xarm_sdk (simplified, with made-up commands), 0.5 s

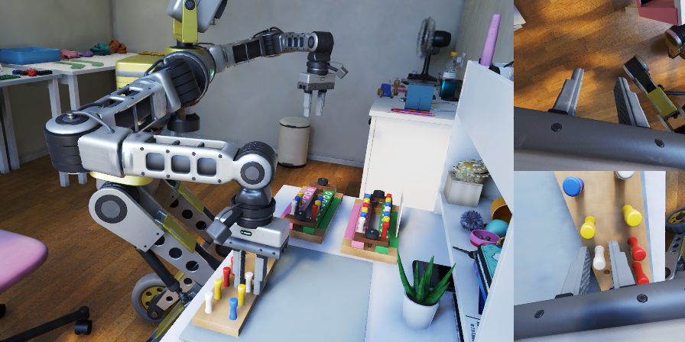R 222 -554 34, 0 0 -100, -92 38 0, 23. L 418 127 182, 0 0 -100, -83 -56 0, 39. Base. Camera 199 -1128 448, 4 94 -35, 100 -2 5
right.set_servo_cartesian([221.6, -554.3, 33.8, -179.9, 0.0, -112.4])
right.set_gripper_position(180)
left.set_servo_cartesian([418.2, 127.2, 181.9, 179.9, 0.1, -55.9])
left.set_gripper_position(302)
base.move(0.0, 0.0, 0.0)

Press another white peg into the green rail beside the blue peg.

right.set_servo_cartesian([221.7, -554.3, 45.7, -179.9, 0.0, -112.4])
right.set_gripper_position(3)
